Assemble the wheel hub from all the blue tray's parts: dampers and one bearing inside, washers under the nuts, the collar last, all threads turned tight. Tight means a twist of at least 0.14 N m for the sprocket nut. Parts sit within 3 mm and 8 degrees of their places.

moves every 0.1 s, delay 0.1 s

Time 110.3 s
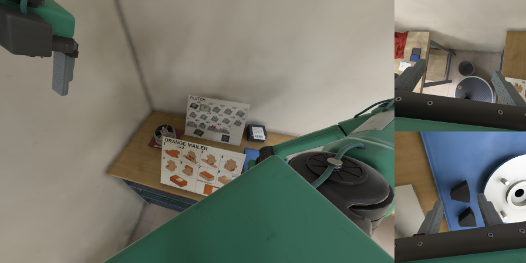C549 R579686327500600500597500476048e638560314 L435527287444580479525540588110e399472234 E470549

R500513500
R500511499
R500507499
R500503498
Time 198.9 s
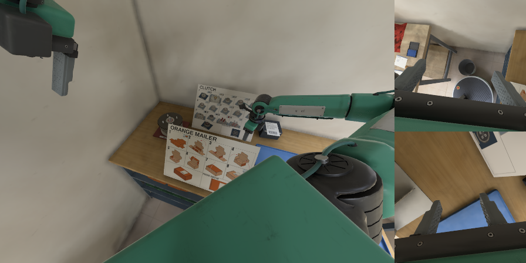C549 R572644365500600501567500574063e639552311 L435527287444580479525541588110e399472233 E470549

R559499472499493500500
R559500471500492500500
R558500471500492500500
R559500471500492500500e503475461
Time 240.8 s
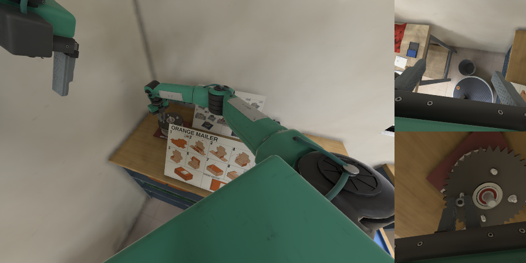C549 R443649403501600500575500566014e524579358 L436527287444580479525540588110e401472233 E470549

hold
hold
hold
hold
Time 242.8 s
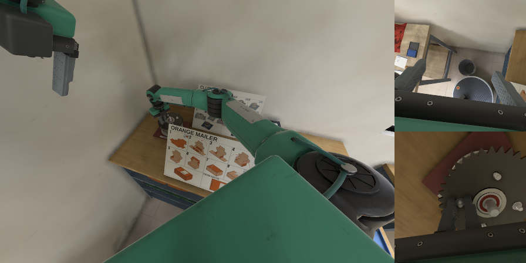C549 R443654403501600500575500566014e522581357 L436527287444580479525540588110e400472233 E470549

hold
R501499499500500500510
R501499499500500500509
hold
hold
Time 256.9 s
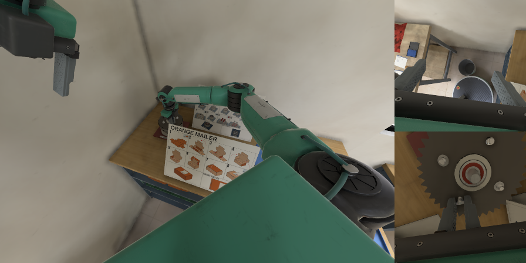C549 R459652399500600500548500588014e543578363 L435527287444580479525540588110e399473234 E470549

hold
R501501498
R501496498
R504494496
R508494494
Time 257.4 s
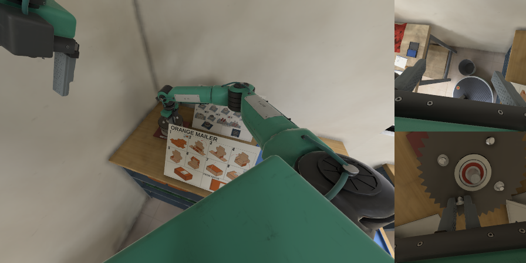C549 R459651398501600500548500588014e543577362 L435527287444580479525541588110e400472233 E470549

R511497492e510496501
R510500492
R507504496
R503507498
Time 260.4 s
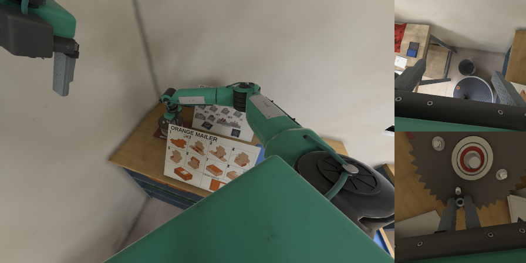C549 R463653396500600500548500588014e549577362 L435527287444580479525541588110e400472233 E470549

R496489500
R494493502
R492497503
R492498503
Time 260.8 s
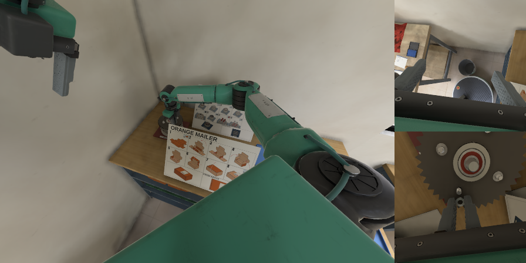C549 R461650397500600500548500588014e546576362 L436527287444580479525540588110e400472233 E470549

R494498502
R496499501
hold
hold
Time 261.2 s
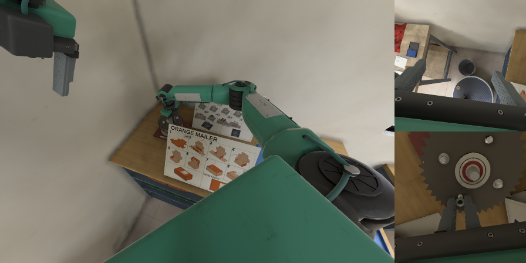C549 R459650398500600500548500588014e544576362 L436527287444580479525540588110e400472233 E470549

R500500499
R500501500
hold
hold
hold
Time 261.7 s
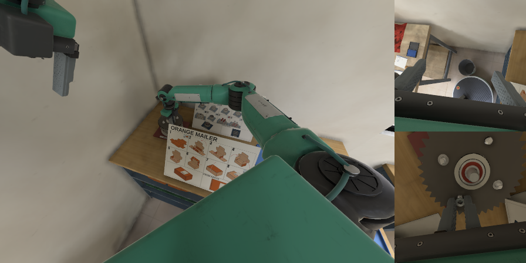C549 R459650398500600500548500588014e544576362 L436527287444580479525540588110e400472233 E470549

R500499498
R500500498
R500501498
R500502499
R500503499
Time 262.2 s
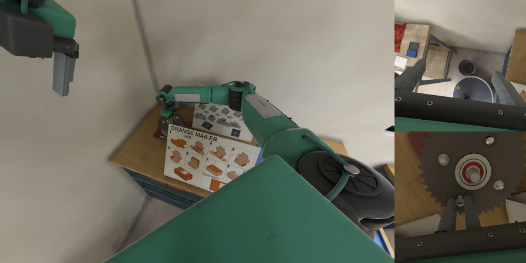C549 R459651398500600500548500588014e544577362 L436527287444580479525540588110e400472233 E470549

R500504498
R500505498
R500505499
hold
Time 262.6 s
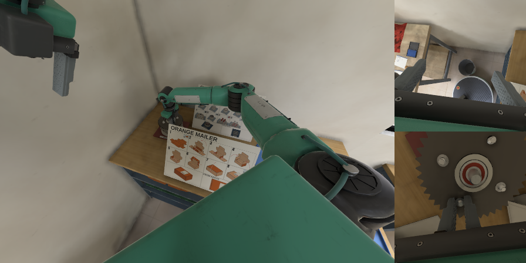C549 R459654398500600500548500588014e543578362 L436527287444580479525540588110e400472233 E470549

R500500499
hold
hold
R500498498500500500510
R500498498500500500509
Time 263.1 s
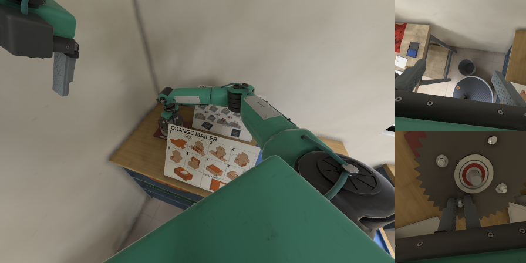C549 R459654398500600500548500588024e543578362 L436527287444580479525540588110e400472233 E470549

hold
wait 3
R500498499
R500491499
R503484498
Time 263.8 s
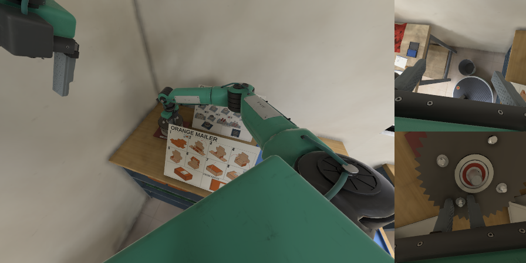C549 R459654398500600500548500588023e543578362 L436527287444580479525540588110e400472233 E470549

R514477494
R528475489500501500500
R545482484500503500500
R557493480499504500500
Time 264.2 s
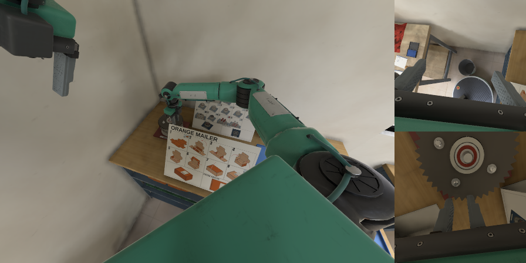C549 R467644395500600501549499587023e552574363 L436527287444580479525540588110e400472233 E470549

R563499478499505500500
R563500478499506500500
R562500477499506500500
R561500477499505499500
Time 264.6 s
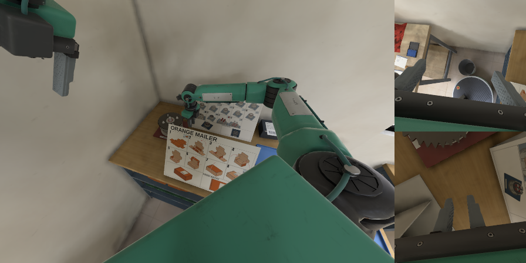C549 R496644386499600500556500583023e584571357 L435527287444580479525541588110e399472233 E470549

R562500477500505499500
R563500477500505500500e555491472
R562499477499505500500e553487469
R562498478499506500500
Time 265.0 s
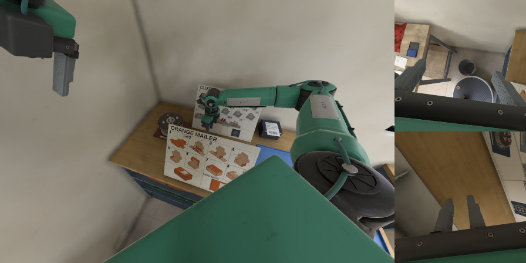C549 R520644378499600501561500579023e603569349 L435527287444580479525541588110e399473233 E470549

R561499478500506499500
R561499478500505499500
R561499478499505500500
R561499478499505500500
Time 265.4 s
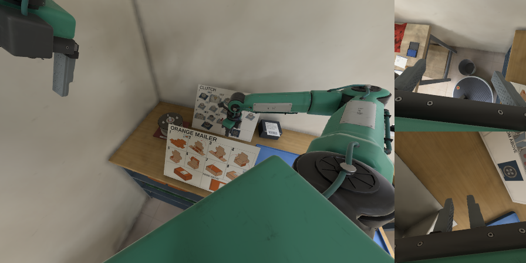C549 R549644368500600500568500573023e629562327 L435527287444580479525541588110e399473234 E470549

R561499477500505499500
R560499478500505500500
R557499480500504500500
R550498482500503500500e519487456
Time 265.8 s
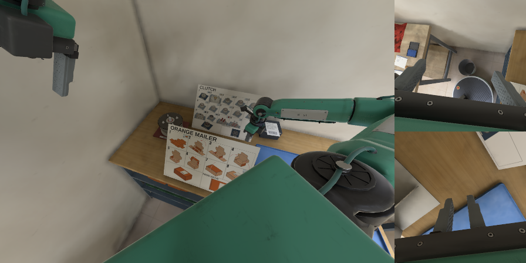C549 R572644361499600500573500568023e640556310 L435527287444580479525541588110e399473234 E470549

R537498486
R522499491
R510500495
R503499498
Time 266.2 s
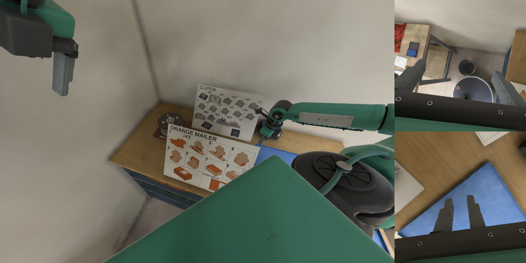C549 R586644356499600500574500567023e646551295 L435527287444580479525540588110e398473234 E470549

hold
hold
B500500499
B500500490
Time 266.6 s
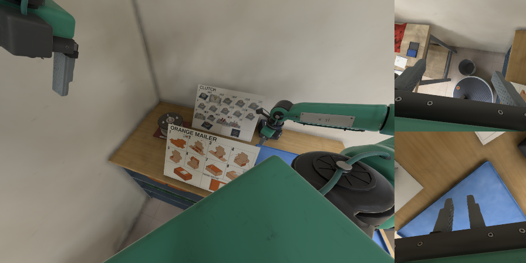C549 R586644356500600500574500567023e646551295 L435527287444580479525541588110e399473234 E470549

B500500473
B500500456
B500500445
B500500441
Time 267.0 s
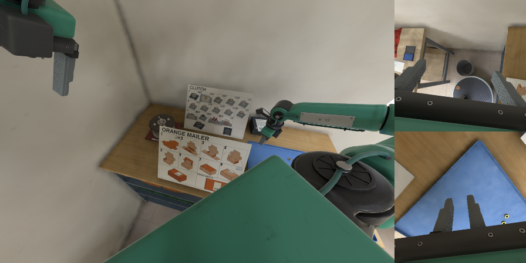C549 R586644356500600500574500567023e645551298 L435527287444580479525540588110e399473232 E470549

B500500443
B500500454
B500500471
B500500488
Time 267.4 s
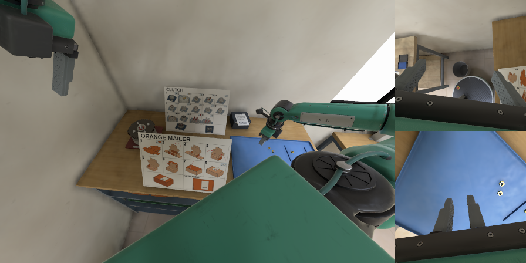C549 R586644356499600500574500567023e645551295 L435527287444580479525541588110e398473234 E470549

hold
R499499499
hold
hold
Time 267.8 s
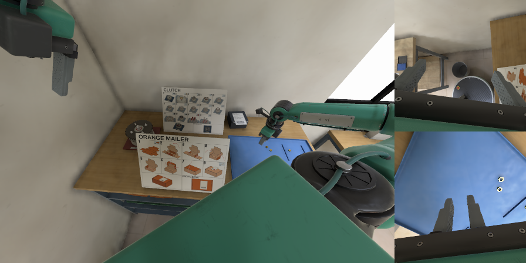C549 R586644356500600500574500567023e646551295 L435527287444580479525541588110e399473234 E470549

R507499494
R515499489500502500500
R529498481500507500500
R541498473500512500500
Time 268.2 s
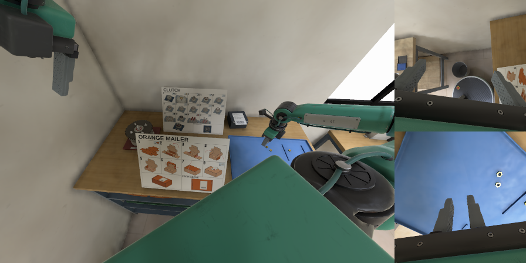C549 R591644353500600500576500565023e647550291 L435527287444580479525541588110e399473234 E470549

R550499467500516500500e507485450
R554500465500519500500e505486446
R555503465500520500500e501486451
R555508465500520500500e498488458
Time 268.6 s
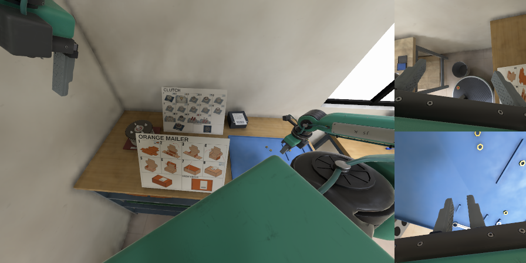C549 R615645339499600500591501541023e649541266 L435527287444580479525540588110e398473234 E470549

R554515466500520499500e498492464
R553520467500520499500e498497471
R552523467500520500500e498502476
R550526468500520500500e499506482
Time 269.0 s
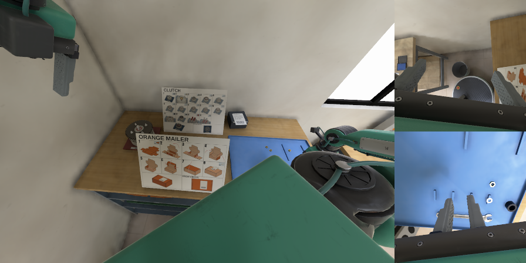C549 R639653325499600500599501512023e648540252 L435527288444580479525540588110e398473234 E470549

R541532473500517499500e501512492
R531537480500512499500e503517503
R517531488500507500500e503517508
R506521495e502510507
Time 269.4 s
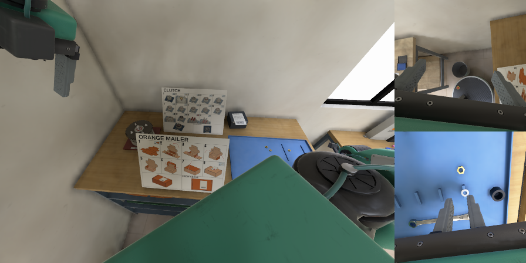C549 R652668317499600500600501493023e649546251 L435528288444580479525540588110e398473235 E470549

R501509498e501506505
Re500501501
hold
R499499499
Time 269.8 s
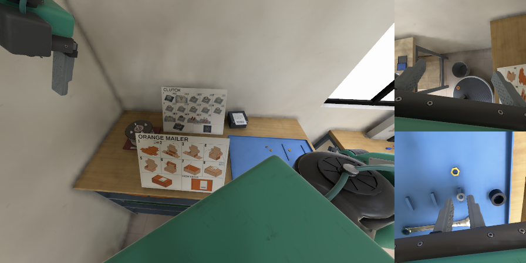C549 R653670316499600500600501493023e649546252 L435526288444580479525541588110e398473234 E470549

R499500499
R500506499
R500511499500499499500
R500512499
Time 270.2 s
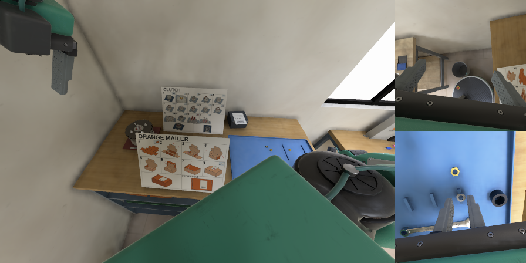C549 R653672316499600500600501493023e649547253 L435526288444580479525540588110e398473234 E470549

R500509498
R500504498
hold
hold
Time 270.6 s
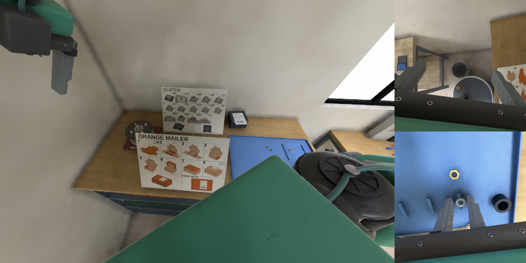C549 R653675316500600500600500493023e650549256 L435526288444580479525541588110e398473234 E470549

hold
R499499499500500500487
hold
R500499499
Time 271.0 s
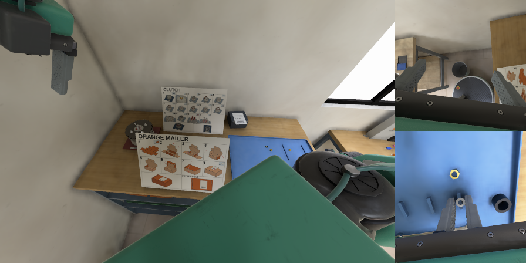C549 R653675316500600500600500493015e650549256 L435526288444580479525540588110e398473234 E470549

hold
R500498499
R499491499500500500494e500498495
R499482499e499494490
R495466501500500500504e497485487
